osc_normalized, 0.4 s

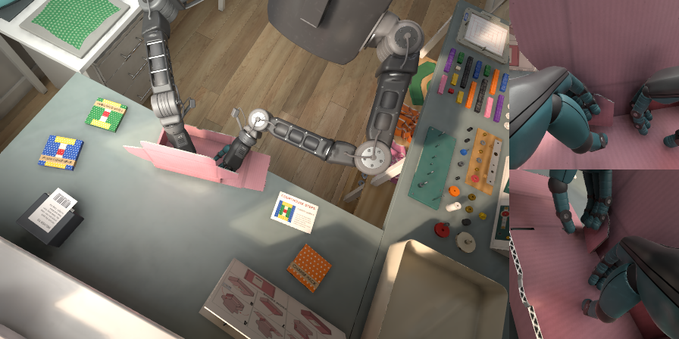R 536 -140 797, 1 0 -100, 51 86 1, 23, tips 16 29 123, 20 67 124, 4 68 125, -13 70 121. L 516 -42 830, 34 -48 -81, -90 -40 -14, 29, tips 15 -25 124, 21 -68 125, 4 -68 125, -12 -70 122. Base. Camera 831 167 1814, -36 -8 -93, -53 84 13

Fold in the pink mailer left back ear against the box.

[0.000, 0.000, 0.000, 0.000, 0.000, 0.000, 0.50, 0.002, -0.022, 0.010, 0.004, 0.013, 0.003, 0.000, 0.000, 0.000, 0.000, 0.000, 0.000, -0.120, 0.077, 0.011, -0.024, 0.040, -0.007, 0.37, 0.000, 0.000, 0.000, 0.000, 0.000, 0.000, 0.003, -0.006, -0.002, 0.000, 0.000, 0.000, 0.000, 0.000, 0.000]
